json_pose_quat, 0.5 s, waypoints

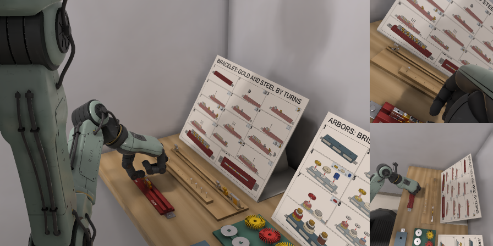R 378 301 43, 8 1 -100, 99 -7 8, 3, tips 22 40 129, 24 73 131, 8 53 89, -13 49 79. Camera -12 -724 756, 39 80 -45, 89 -45 -2
{"arm": {"position": [0.378, 0.301, 0.043], "rotation": [0.025, 0.732, 0.680, 0.032], "gripper": 0.003, "thumb": [0.022, 0.040, 0.129], "index": [0.024, 0.073, 0.131], "middle": [0.008, 0.053, 0.089], "ring": [-0.013, 0.049, 0.079]}}

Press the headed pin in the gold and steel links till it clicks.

{"arm": {"position": [0.393, 0.302, 0.042], "rotation": [0.026, 0.733, 0.680, 0.024], "index": [0.024, 0.072, 0.131], "middle": [0.008, 0.053, 0.090]}}
